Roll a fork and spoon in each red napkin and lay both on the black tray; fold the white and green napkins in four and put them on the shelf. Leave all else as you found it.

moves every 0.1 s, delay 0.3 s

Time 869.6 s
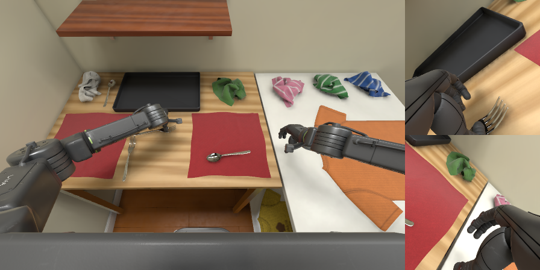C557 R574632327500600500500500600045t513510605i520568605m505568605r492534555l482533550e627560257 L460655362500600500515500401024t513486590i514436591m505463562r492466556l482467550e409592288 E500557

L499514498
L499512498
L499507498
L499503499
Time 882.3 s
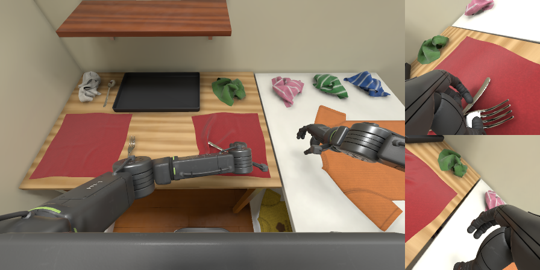C557 R585625322500600500500500600045t513510605i520568605m505568605r492534555l482533550e629553244 L539660325506600499482500402015t514479591i515443592m505462554r491465549l482465544e457607287 E500557

Lt500502500i500498500m500501503l500500501
Lt500503500i500496500r500500502l500500501
Ll500500501
Ll500500501
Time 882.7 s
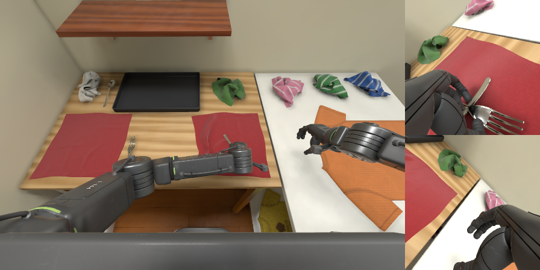C557 R585625322500600500500500600045t513510605i520568605m505568605r492534555l482533550e629553244 L539660325507600499482500402018t514482591i514440591m505463560r491465553l482466547e457607287 E500557

Lr500501501l501500501
Ll501500501
hold
Ll500500501
hold
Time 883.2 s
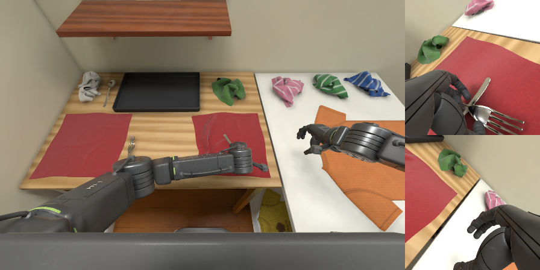C557 R585625322500600500500500600045t513510605i520568605m505568605r492534555l482533550e629553244 L539660325507600499482500402023t514485591i514436592m505464562r491466555l482467549e457607287 E500557

hold
L499491499
L498482499
L497474499
L495474500
L490478500e491493509
L484483501e485493509
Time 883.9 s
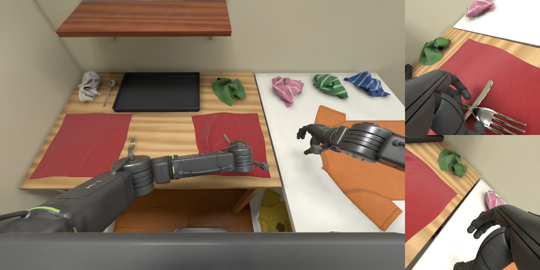C557 R585625322500600500500500600045t513510605i520568605m505568605r492534555l482533550e629553243 L538655325507600499482500402023t514485591i514436592m505464562r491466555l482467549e456606288 E500557

L474486502500501501500e475488514
L464488504e466485515
L454489505500501502500e457485512
L447490505500502502500e450488506
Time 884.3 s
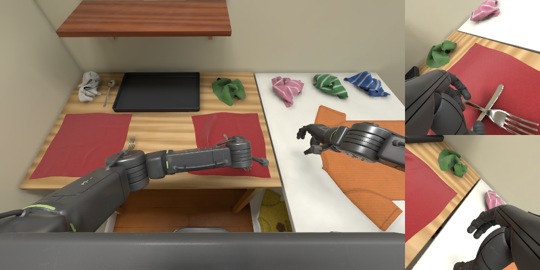C557 R585625322500600500500500600045t513510605i520568605m505568605r492534555l482533550e629553244 L535649326507600499482500402023t514485591i514436592m505464562r491466555l482467549e453605290 E500557

R499499499 L441491506500502502500e445488500
L436492507500503502500e441486496
L434492508e440483491
L433493508500503502500e441481488
